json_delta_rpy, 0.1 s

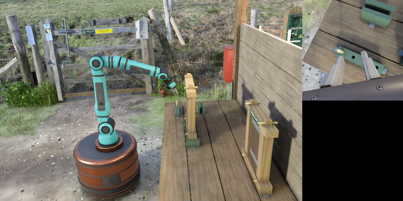R 583 373 195, 26 44 -86, 88 -47 2, 35. Base. Camera 1536 -1553 1011, -49 78 -38, 86 50 -8

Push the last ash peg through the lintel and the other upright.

{"arm": {"position": {"x": -5.4, "y": 11.9, "z": -12.9}, "rotation": {"roll": -0.7, "pitch": 0.4, "yaw": 0.8}}}
